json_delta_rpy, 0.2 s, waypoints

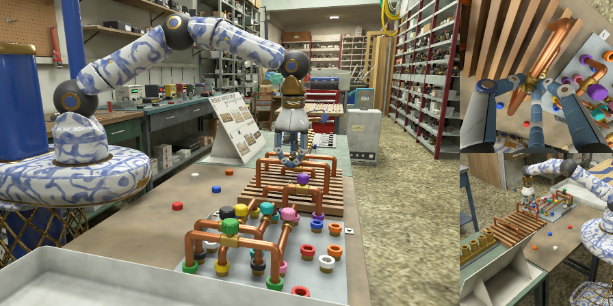R 636 123 100, 0 2 -100, 0 -100 -2, 11, tips 0 -29 146, 5 3 146, -5 3 145. Base. Camera 738 -719 338, -30 92 -24, 95 31 -1

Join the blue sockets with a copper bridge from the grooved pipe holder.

{"arm": {"position": {"x": -2.0, "y": -10.9, "z": 42.7}, "rotation": {"roll": -0.3, "pitch": -0.4, "yaw": 0.0}, "grip": 0.12, "thumb": {"thumb_x": 0.0, "thumb_y": 21.2, "thumb_z": -9.1}, "index": {"index_x": -23.8, "index_y": -14.1, "index_z": -19.9}, "middle": {"middle_x": 23.8, "middle_y": -13.5, "middle_z": -19.7}}, "base": {"forward": 0.1, "left": 0.0, "turn_left": 0.0}}
